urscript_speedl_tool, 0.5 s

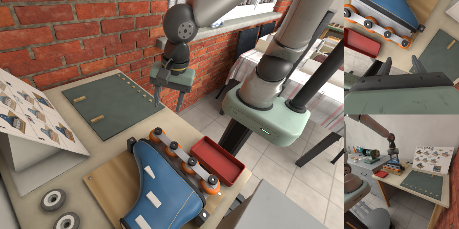R 33 330 390, 0 100 -1, -98 0 21, 56. Base. Camera 526, 10 69 72, 99 -14 0

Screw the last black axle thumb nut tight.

speedl(in_tool([-0.065, -0.040, -0.055, 0.00, 0.00, 0.00]), a=5)
rq_move(115)
set_base([0.000, 0.000, 0.000])
